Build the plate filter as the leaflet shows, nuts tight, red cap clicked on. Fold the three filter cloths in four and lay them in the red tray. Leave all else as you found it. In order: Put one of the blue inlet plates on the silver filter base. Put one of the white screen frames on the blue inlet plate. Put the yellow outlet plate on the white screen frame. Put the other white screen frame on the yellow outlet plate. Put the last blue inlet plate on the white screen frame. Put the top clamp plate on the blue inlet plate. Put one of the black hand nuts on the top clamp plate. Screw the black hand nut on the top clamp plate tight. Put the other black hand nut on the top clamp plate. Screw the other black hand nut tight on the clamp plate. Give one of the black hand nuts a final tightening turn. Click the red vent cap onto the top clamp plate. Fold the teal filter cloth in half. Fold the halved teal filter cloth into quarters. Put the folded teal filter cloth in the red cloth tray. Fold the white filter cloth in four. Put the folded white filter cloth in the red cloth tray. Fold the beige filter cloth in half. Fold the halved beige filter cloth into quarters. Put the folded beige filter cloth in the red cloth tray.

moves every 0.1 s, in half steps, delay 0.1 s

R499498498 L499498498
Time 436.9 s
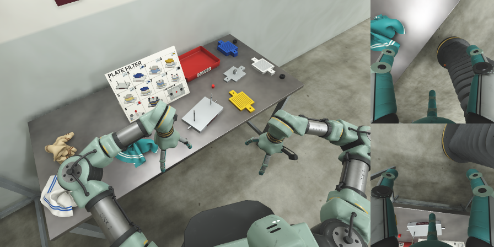C555 R578694344500600500403500477142t500418647i571541647m429541647e646651333 L480677342500600500597500523142t500582647i571459647m429459647e424629300

B500499501
B500495504
B500490508
B499485513
B499480517
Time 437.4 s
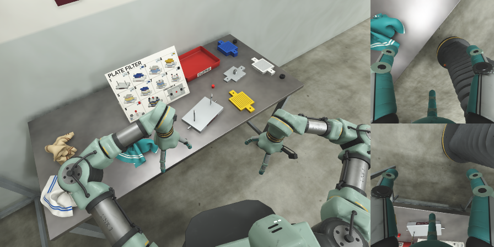C555 R579694345500600500403500476142t500418647i571541647m429541647e646651334 L480678342500600500597500524142t500582647i571459647m429459647e426629299

B499475522
B500470526
B500465530
R502498499 B500461533
L504498499 B499456537
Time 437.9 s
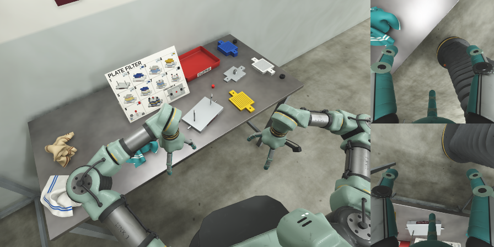C555 R584694352500600500406500466142t500418647i571541647m429541647e652651349 L486678339500600500594500534142t500582647i571459647m429459647e436629291

B499452541
B500448545
B500445548
B500441550
B500438553
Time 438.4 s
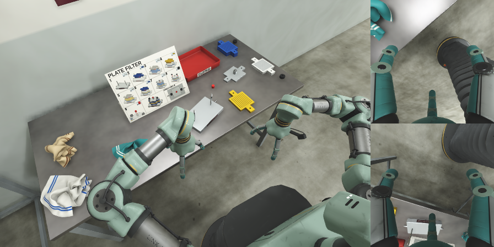C555 R591694364500600500412500452142t500418647i571541647m429541647e659651372 L497678336500600500588500548142t500582647i571459647m429459647e455629281

B501434556
B501432559
B501430560
B501428562
B501426563
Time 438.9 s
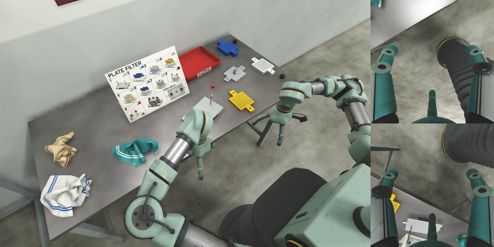C555 R597694381500600500424500435142t500418647i571541647m429541647e662651403 L510677335500600500576500565142t500582647i571459647m429459647e480629272

B501425565
B501424565
B501423566
B501423566
B501423566
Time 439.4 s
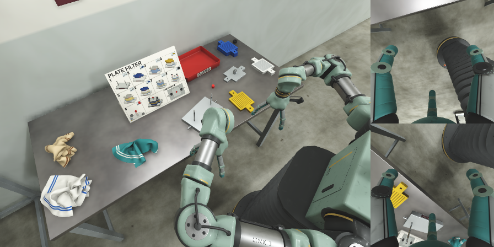C555 R599694399500600500439500421142t500418647i571541647m429541647e659651430 L524677336500600500561500579142t500582647i571459647m429459647e504629269

B501423566
B502424565
B502425564
B501427562
B500429561
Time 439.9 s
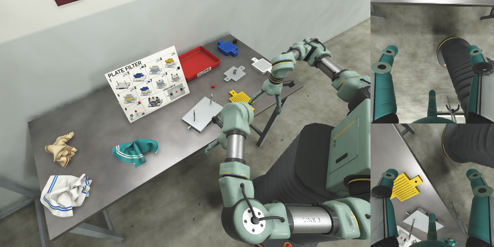C555 R597695422500600500460500408142t500418647i571541647m429541647e646651469 L540678342500600500540500592142t500582647i571459647m429459647e540629272

B501431560
B501433558
B501436555
B500439552
B500442549
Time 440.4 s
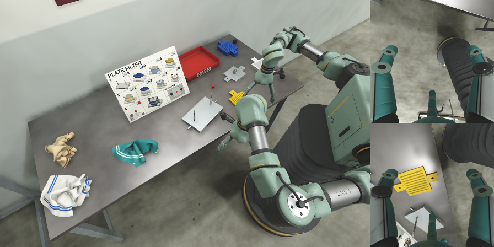C555 R591695439500600500479500402142t500418647i571541647m429541647e630651494 L551677349500600500521500598142t500582647i571459647m429459647e565629281

B500446547
B500450543
B500454540
B499458536
B499462532
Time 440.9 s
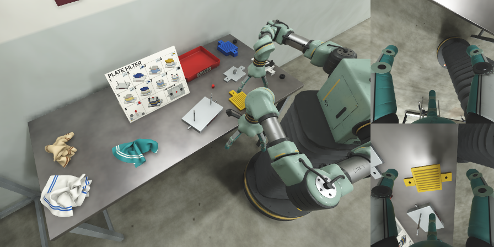C555 R585695450500600500493500400142t500418647i571541647m429541647e615651511 L558677355500600500506500600142t500582647i571459647m429459647e582629290

B499467528
B500472524
B500477520
B499482516
B499487511
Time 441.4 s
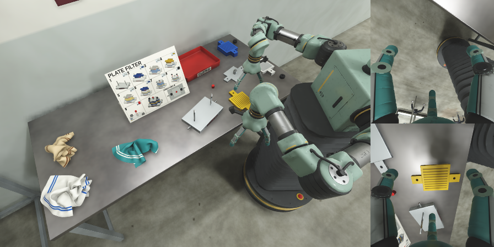C555 R580695456500600500502500400142t500418647i571541647m429541647e605651519 L561678360500600500498500600142t500582647i571459647m429459647e591629296

B500492507
hold
hold
hold
hold
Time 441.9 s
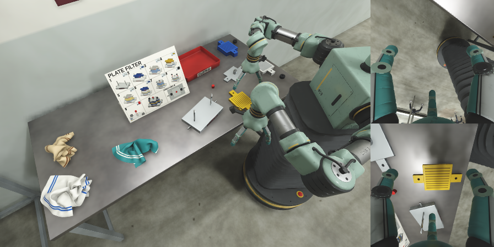C555 R580694456500600500503500400142t500418647i571541647m429541647e604651520 L562678360500600500497500600142t500582647i571459647m429459647e592629297

hold
R504498509500502500500 L503498503500494500500
R501500519500504500500 L503498503500488500500
R501500532500508500500 L504498505500478500500
R499500543500510500500 L504498505500470500500
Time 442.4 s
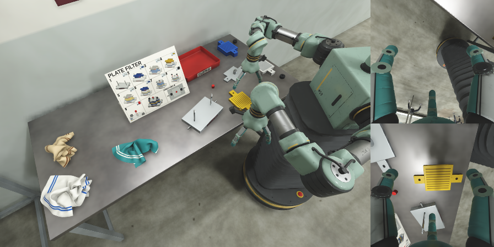C555 R580695459500600500501500400142t500418647i571541647m429541647e606651522 L562678360500600500492500600142t500582647i571459647m429459647e592630297

R499500554500512500500 L505498509500464500500
R500502562500514500500 L505498509500458500500
R500502566500516500500 L504498511500456500500
R500502568501516502500 L504498511500454500500
R498502569501516502500 L504498511500454500500
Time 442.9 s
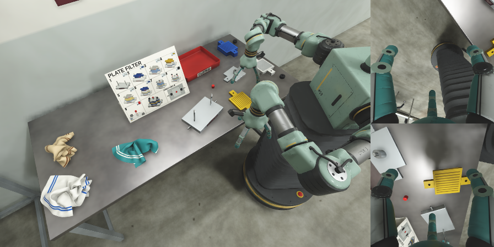C555 R579695469501600499493500400142t500418647i571541647m429541647e613651528 L562678362500600500469500595142t500582647i571459647m429459647e591631299

R500504568501516502500 L504498511500454500500
R498504569500516500500 L506498511500454500500
R500502568500516500500 L504498511500454500500
R498502569502516499500 L504496511501454502500
R500502566502516499500 L504498511500454500500
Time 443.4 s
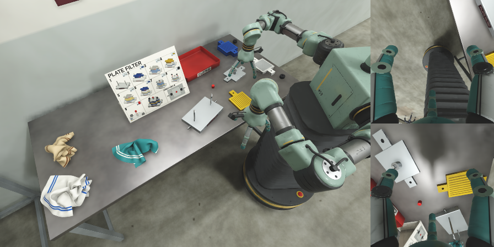C555 R579697484500600499481499402142t500418647i571541647m429541647e626651535 L563678365500600500438500579142t500582647i571459647m429459647e589633301

R500502566502516499500 L505498509500452500500
R500502566500516500500 L505498509500454500500
R500502568501516502500 L505498509500454500500
R498502569501516502500 L506498511500454500500e490516514
R500502568501516502500 L506498511500454500500e489516517
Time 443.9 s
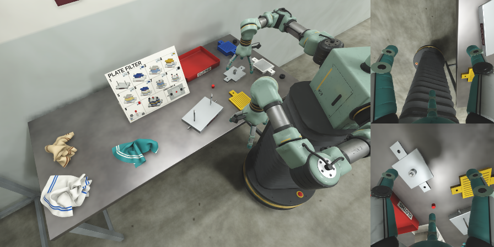C555 R578698496500600499472500404142t500418647i571541647m429541647e633650538 L563678367500600500419500558142t500582647i571459647m429459647e588634303

R498502567500516500500 L504498511500454500500e489516517
R498502567500516500500 L504498509500454500500e490516514
R500502566502516499500 L504498509500454500500
R500502566502516499500 L505498509500454500500
R500502566503516501500 L506498511500454500500
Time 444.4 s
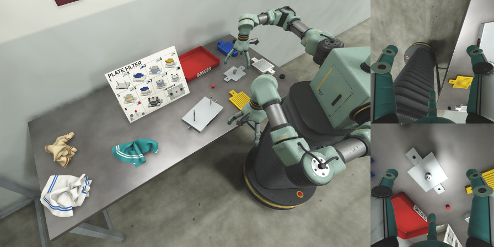C555 R577699511500600500460500408142t500418647i571541647m429541647e641649541 L564678370500600500404500527142t500582647i571459647m429459647e586637305

R500502568501516502500 L506498511500454500500
R500502568501516502500 L504498511500454500500
R500502568500516500500 L504498511500454500500
R500502566500516500500 L504498511500454500500
R498502567502516499500 L504498509500454500500
